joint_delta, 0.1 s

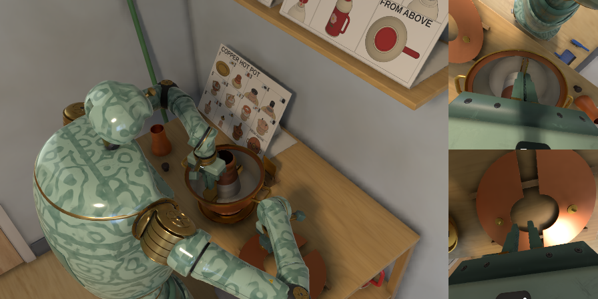R joints 58 58 -74 123 93 -102 -88, 376 -248 69, 2 0 -100, 5 -100 0, 19. L joints 82 15 -83 121 121 -124 -13, 327 11 181, -1 0 -100, -34 94 0, 2. Torso joints 311. Base. Camera -120 -834 1309, 36 60 -72, 81 -58 -7

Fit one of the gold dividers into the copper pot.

R499500499501499500501500 L486500496497483502494498 B500500500
